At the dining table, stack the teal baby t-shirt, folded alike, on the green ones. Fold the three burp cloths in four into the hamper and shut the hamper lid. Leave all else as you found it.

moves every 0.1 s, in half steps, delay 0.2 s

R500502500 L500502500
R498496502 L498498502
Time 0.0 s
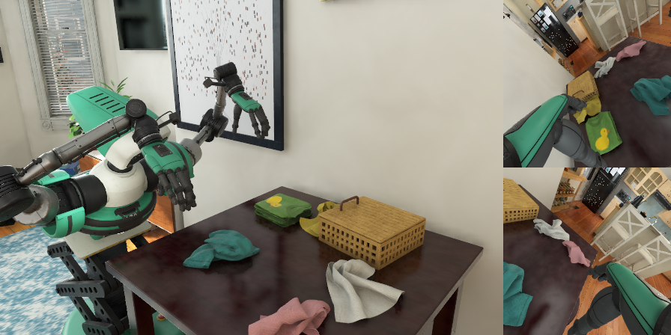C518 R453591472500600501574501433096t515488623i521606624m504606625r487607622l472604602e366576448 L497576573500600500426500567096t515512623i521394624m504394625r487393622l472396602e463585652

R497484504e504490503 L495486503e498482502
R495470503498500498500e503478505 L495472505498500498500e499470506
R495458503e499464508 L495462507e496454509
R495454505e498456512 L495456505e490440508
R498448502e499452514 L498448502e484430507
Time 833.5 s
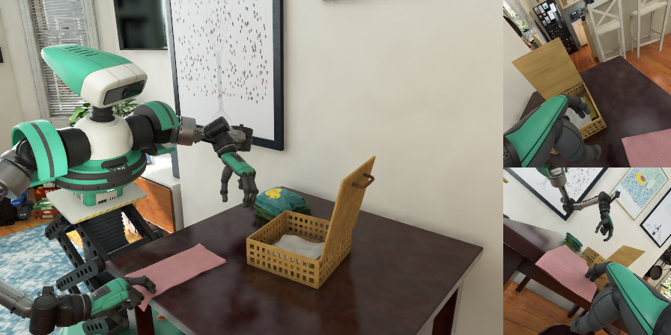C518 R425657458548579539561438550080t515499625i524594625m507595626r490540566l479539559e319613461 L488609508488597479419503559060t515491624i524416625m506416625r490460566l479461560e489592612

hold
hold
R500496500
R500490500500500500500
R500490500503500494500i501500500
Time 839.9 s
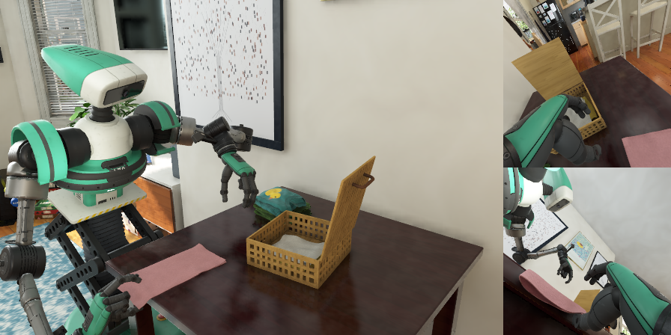C518 R425649458581504558503400503066t515506625i523587626m506587625r490540566l478539560e342641486 L488609508488597479419503559060t515491624i524416625m506416625r490460566l479461560e489592612

R504502501500500502500t500501500m500499500
Rt500507500i500497500m500496500r500500499l501500499
R502502500498500502500t500503500i500496500m500496500r501500500l501500500
R502502500497500504500t500503500m500495500r500501500
Rt500503500i500496500m500495500
R500504502500500502500i500496500
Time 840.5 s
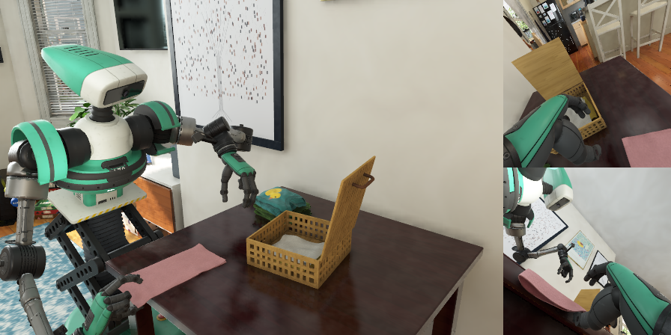C518 R425649458581505558504400503059t515511625i523585626m506583625r490540566l479539559e342641486 L488609508488597479419503559060t515491624i524416625m506416625r490460566l479461560e489592612

R502504502498502502500t500503500i500496500m500496500
R502504500497502504500t500503500i500495500
Rt500504500i500495500m500496500
R500504500500500502500t500504500i500495500
R502504502498500502500t500504500i500495500m500496500
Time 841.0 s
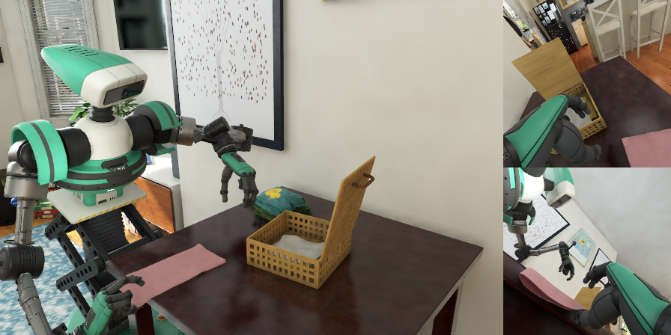C518 R426649458581509558507400505049t515514625i523579626m506577625r490541566l479539560e341642486 L488609508488597479419503559060t515491624i524416625m506416625r490460566l479461560e489592612

R502504502497500504500t500505500
Rt500503499
R500504500500500502500t500509498i500495499m500495499r500500498l500500498
R500504500498500502500t500504500i500495500m500495500r500499500l500499500
R500504500497500504500t500503500l500500501
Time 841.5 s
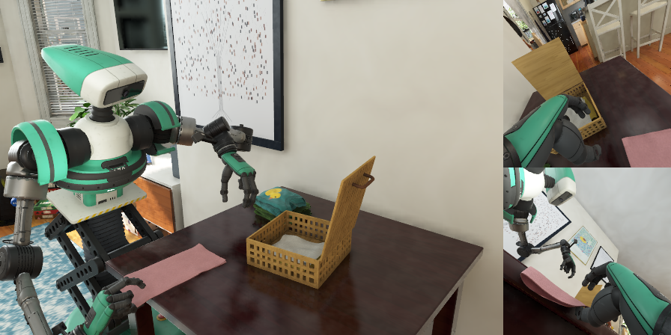C518 R426650458581512557510401506037t515520625i523572626m506572625r490541566l479539560e340641486 L488609508488597479419503559060t515491624i524416625m506416625r490460566l479461560e489592612

Rt500502500i500497500m500496500r500500501l500500501
R502504500498500502500t500503500
R502504500498500502500i500498500m500499500l500500499
R500504500497500504500t500500501i500498500m500499500
Rt500503500i500495500m500496500
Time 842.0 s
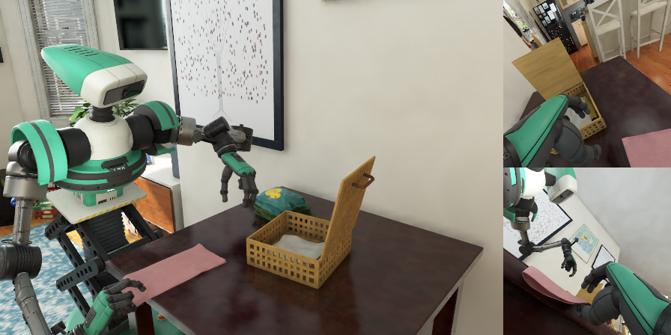C518 R426650458581514557512401508024t515526624i523566625m506565625r490540566l479539560e339641486 L488609508488597479419503559060t515491624i524416625m506416625r490460566l479461560e489592612

R500504500500500502500t500504500
R500506500497500504500t500505500i500495500m500495500
Rt500504500l500500501
R500504500498500502500t500504500i500495500m500496500
R500504500500500502500t500505500i500495500m500495500
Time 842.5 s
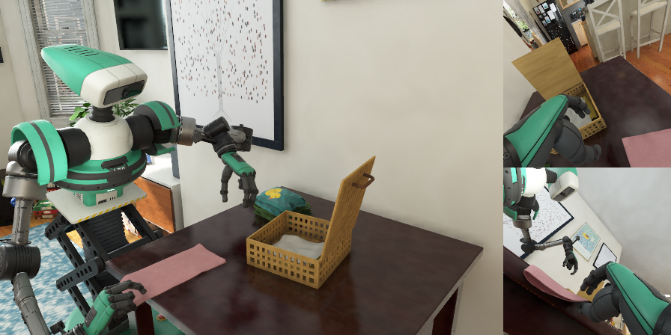C518 R426651458580518557515402510015t515531624i523561625m506561625r490540566l478539559e338641485 L488609508488597479419503559060t515491624i524416625m506416625r490460566l479461560e489592612

R500504500499500504500i500495500
R500504500t499505500i500494500m500495500
Rt499505500i500494500m500495500
Rt500505500i500494499m500495500
Rt500507499i500494498m500494499
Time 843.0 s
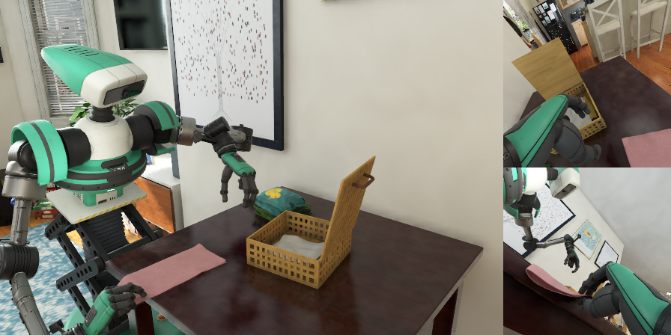C518 R426652458580520557517402511002t515537625i523554626m506555625r490540566l478539560e338641485 L488609508488597479419503559060t515491624i524416625m506416625r490460566l479461560e489592612

Rt500506499i500496499m500496499
Rt501512496i498494498m500495497r500500499l501500499
Rt502518493i497491496m499492495r500500497l501500497
Rt502523491i496489495m499490494
Rt502522492r500500497l501500497
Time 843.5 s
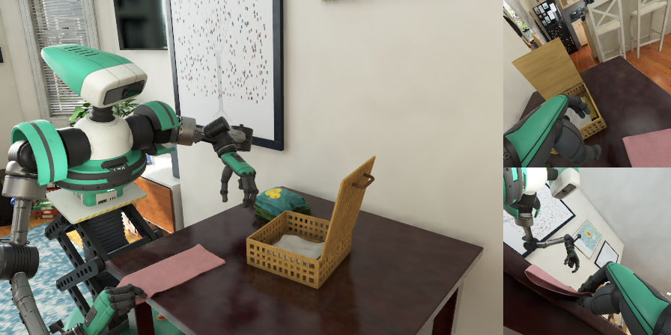C518 R426652458580520557517402511000t515537626i525551626m506552627r490540566l478539560e338641485 L488609508488597479419503559060t515491624i524416625m506416625r490460566l479461560e489592612

Ri496490496r500500497l501501497
Rr500500497
Rr500500497l500500498
Rr500500497l500500498
Rl500500498
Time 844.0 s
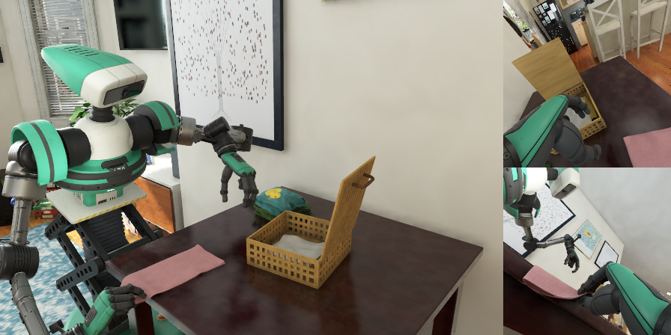C518 R426652458580520557517402511000t514538625i525550625m507552626r490540561l479540555e338641485 L488609508488597479419503559060t515491624i524416625m506416625r490460566l479461560e489592612

R500496500497498504500r500501498l500501498
R500486500493498507500r500501498e479492490
R502478500490498510500l500501499e472488487
R502472498490498512500r499501499l500501499e472486485
R504466499487496516500
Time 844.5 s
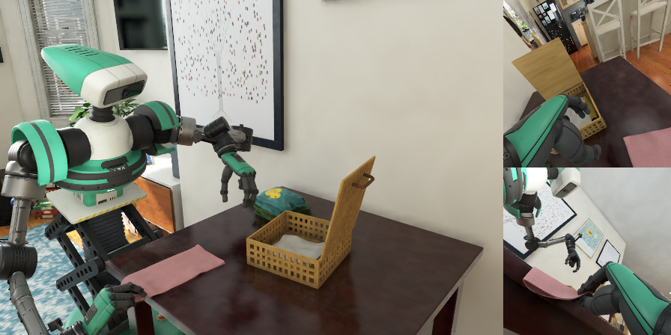C518 R426651458579523557519403513000t514538625i525549625m507552626r490541558l479540552e336640484 L488609508488597479419503559060t515491624i524416625m506416625r490460566l479461560e489592612

R506462501487496518500r500502499
R506460501487500518500
R506462501487504518500
R506462501487506518500
R508464501489508518500
